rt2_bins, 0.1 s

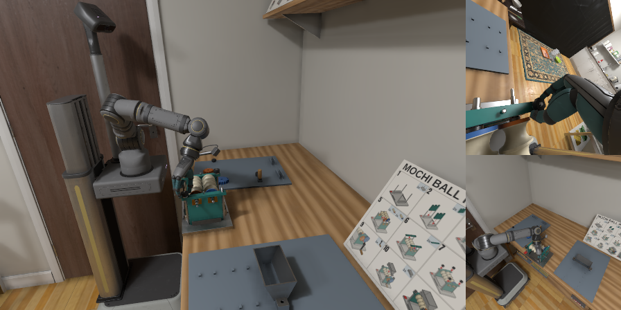R 302 -402 959, 0 0 -100, -70 -71 0, 16, tips 13 20 104, 13 59 105, 5 36 62. Base. Camera 379 -1203 1391, 10 93 -37, 99 -13 -5

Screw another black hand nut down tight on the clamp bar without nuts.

0 128 128 128 128 128 156 205 128 128 128 128 128 128 128 128 128 128 128 128
